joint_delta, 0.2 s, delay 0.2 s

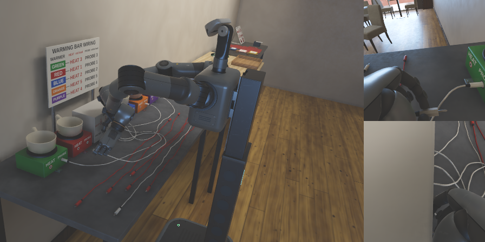R joints 87 10 -96 49 -88 80 -3, 565 90 34, 31 33 -89, -39 -81 -43, 3, tips 16 32 107, 25 61 109, 6 43 71, -13 41 62. L joints 97 74 -121 116 -119 80 5, 464 336 74, 45 5 -89, 30 -95 9, 0, tips 16 -33 108, 24 -53 110, 6 -45 64, -14 -43 57. Torso joints 700. Base. Camera -207 1378 827, 25 -88 -41, -93 -33 13

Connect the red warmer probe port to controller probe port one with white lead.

R516536485633470477631506t501496500i500503500m500501503r500499504 L500500500499500500499500t504487494i499512492m500500500r500500500 B500500500
